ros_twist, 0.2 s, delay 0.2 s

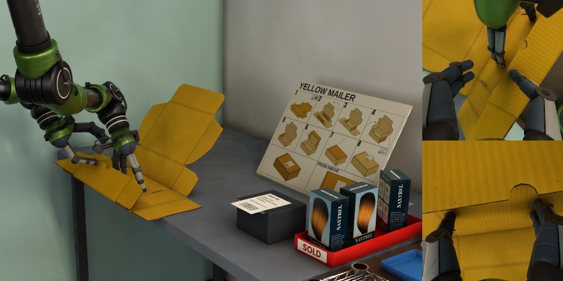R 446 9 816, 18 1 -98, 5 100 1, 126, tips 0 -76 145, 12 76 145, -12 74 146. L 394 113 883, 79 -34 -51, -61 -46 -64, 60, tips 0 37 145, 12 -41 146, -12 -40 146. Base. Camera -318 -1533 1398, 54 80 -27, 83 -56 0

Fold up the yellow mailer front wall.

right_twist: {linear: {x: 0.000, y: 0.000, z: 0.000}, angular: {x: 0.00, y: 0.00, z: 0.00}}
right_gripper: {position: 0.119}
right_thumb: {thumb_x: 0.000, thumb_y: 0.005, thumb_z: 0.003}
right_index: {index_x: 0.000, index_y: 0.000, index_z: 0.000}
right_middle: {middle_x: 0.000, middle_y: 0.000, middle_z: 0.000}
left_twist: {linear: {x: -0.182, y: -0.018, z: -0.011}, angular: {x: 0.20, y: -0.28, z: -0.40}}
left_gripper: {position: 0.062}
left_thumb: {thumb_x: 0.000, thumb_y: 0.014, thumb_z: 0.000}
left_index: {index_x: 0.000, index_y: 0.000, index_z: 0.000}
left_middle: {middle_x: 0.000, middle_y: 0.000, middle_z: 0.000}
cmd_vel: {linear: {x: 0.000, y: 0.000}, angular: {z: 0.00}}
